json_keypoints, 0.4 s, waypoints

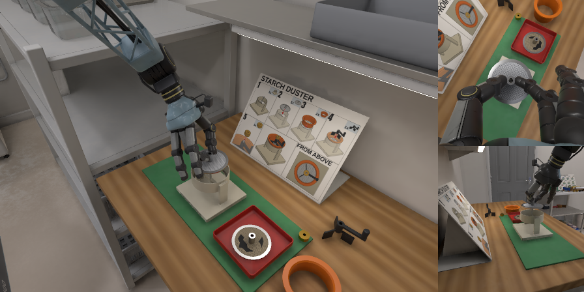R 696 5 184, 22 -48 -85, -91 -41 0, 13, tips 0 -19 175, 30 97 176, 0 16 177, -30 95 176. Camera 337 -498 686, 49 62 -61, 78 -62 0
{"arm": {"points": [670.6, 62.9, 286.0, 711.4, 11.9, 184.0, 681.6, -1.6, 184.1], "thumb": [0.0, -19.5, 175.1], "index": [30.3, 97.2, 175.6], "middle": [0.0, 16.5, 177.1], "ring": [-30.3, 94.9, 176.4]}}

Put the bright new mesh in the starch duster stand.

{"arm": {"points": [670.6, 62.4, 273.8, 705.8, 8.8, 171.9, 687.3, 0.5, 171.9], "thumb": [0.0, -11.4, 172.2], "index": [30.3, 96.8, 175.8], "middle": [0.0, 4.6, 172.8], "ring": [-30.3, 94.8, 176.5]}}
